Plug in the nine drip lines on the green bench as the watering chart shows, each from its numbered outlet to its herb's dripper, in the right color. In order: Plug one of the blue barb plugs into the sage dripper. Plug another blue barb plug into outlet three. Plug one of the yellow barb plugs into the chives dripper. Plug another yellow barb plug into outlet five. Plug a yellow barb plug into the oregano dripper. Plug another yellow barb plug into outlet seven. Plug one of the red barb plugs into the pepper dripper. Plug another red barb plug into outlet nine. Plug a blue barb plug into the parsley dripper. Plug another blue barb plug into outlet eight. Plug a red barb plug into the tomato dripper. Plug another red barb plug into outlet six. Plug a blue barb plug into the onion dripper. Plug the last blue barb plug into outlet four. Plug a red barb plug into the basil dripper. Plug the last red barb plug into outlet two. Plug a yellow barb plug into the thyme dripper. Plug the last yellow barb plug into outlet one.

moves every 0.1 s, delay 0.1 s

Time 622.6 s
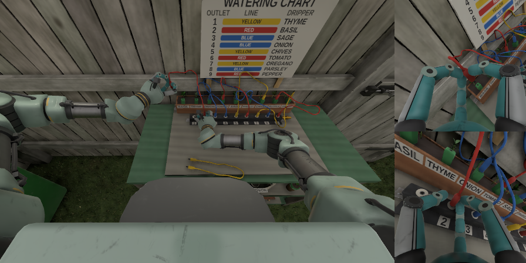C553 R519641392504530595600499496017t500466646i508504647m493503646e580600313 L474584389553505585585506447007t500524630i505501631m495500631e387553307 E500553

hold
hold
hold
hold
R502497499496502501500
R503496500491504503500
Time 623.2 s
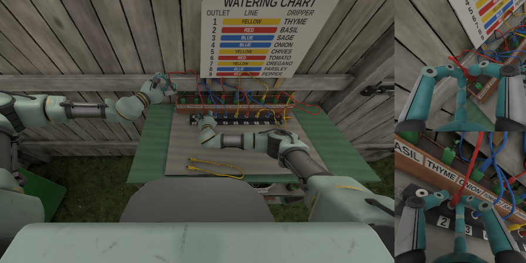C553 R519641392504530595600499496017t500466647i508504647m493503646e580600313 L474584389553505585585506447007t500524630i505501631m495500631e387553306 E500553

R503494501481508504500
R503493502472510506500
R501493502465512507500
R499493501461513508500
R498493500460514508500
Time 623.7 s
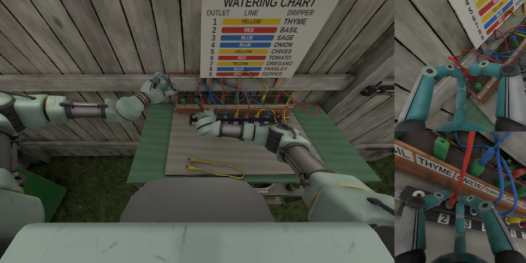C553 R521640393511557582599502485017t500466647i508504647m493503646e578595316 L474584389553505585585506447007t500524630i505501631m495500631e387553307 E500553

R497493500461513508500
R496494500466511507500
R496495500473509506500
R496496499483506504500
hold
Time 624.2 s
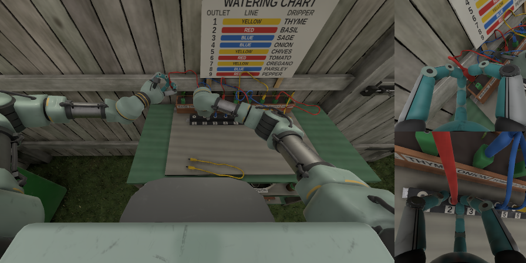C553 R520640393515587546595501469017t500466647i508504647m493503646e569585323 L474584389553505585585506447007t500524630i505501631m495500631e387553306 E500553

hold
R501498498
hold
hold
R500499499t500506500i496498500m503499501
hold
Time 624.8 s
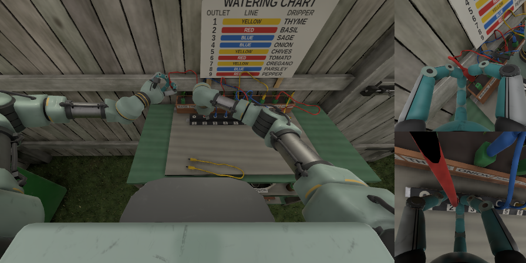C553 R519639392514590542594500467017t500466647i508504647m493503646e566584324 L474584389553505585585506447007t500524630i505501631m495500631e387553306 E500553

Rt500506500
Rt500506500
Rt500506500m502500499
Rt500506500
Rt500501499i495498497m503499498
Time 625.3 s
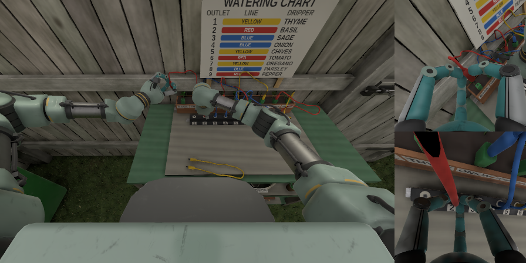C553 R519639393514590542594500467010t500476647i507503649m494503648e566584324 L474584389553505585585506447007t500524630i505501631m495500631e387553306 E500553

Rt500513494i479489486m519489487
Rt500524487i467482471m531482473
Rt500532480i461478458m539478459
Rt500531481m538479460
Rt500525486i466482467m533481468
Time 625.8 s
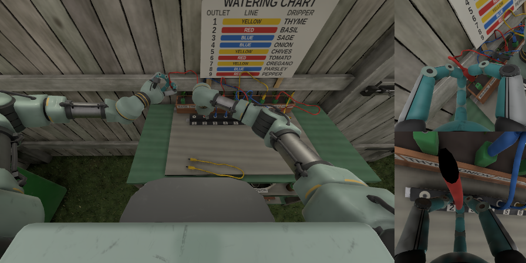C553 R519640392515590542594500467005t500479645i505501647m495502647e566584324 L474584389553505585585506447007t500524630i505501631m495500631e387553306 E500553

R500497499500500501500t500526485i464480464m535480465
Rt500523488i467482469m532482470
hold
Rt500527485i464480464m535480465
Rt500530482i461479458m538478459
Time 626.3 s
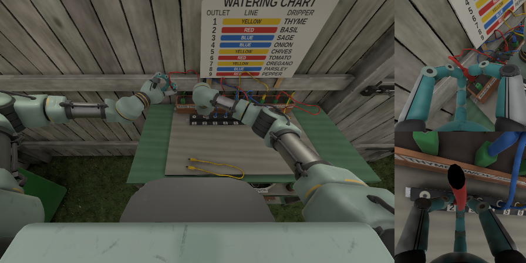C553 R519640392514590541594500467005t500479645i505502647m495503647e566584324 L474584389553505585585506447007t500524630i505501631m495500631e387553306 E500553

Rt500532479i459477452m540477453
Rt500532479
R501499498
R502501498
R502504498
